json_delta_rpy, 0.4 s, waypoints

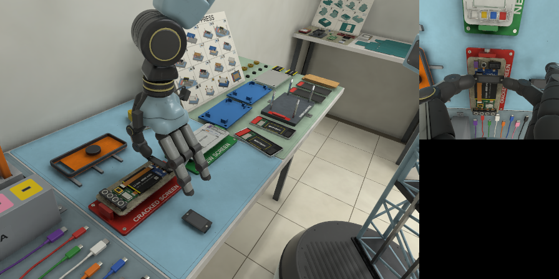R 778 35 867, 0 0 -100, -78 63 0, 49, tips 0 -38 159, 30 111 168, 0 34 160, -30 111 168. Camera 740 554 1285, -12 -82 -56, -99 7 10

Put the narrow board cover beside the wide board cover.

{"arm": {"position": {"x": -86.6, "y": 66.7, "z": -2.2}, "rotation": {"roll": 0.0, "pitch": 0.1, "yaw": 0.0}, "grip": 0.22, "thumb": {"thumb_x": 0.0, "thumb_y": 2.0, "thumb_z": -0.7}, "index": {"index_x": 0.0, "index_y": -0.1, "index_z": 0.1}, "middle": {"middle_x": 0.0, "middle_y": -3.7, "middle_z": -1.4}, "ring": {"ring_x": 0.0, "ring_y": -0.1, "ring_z": 0.1}}}
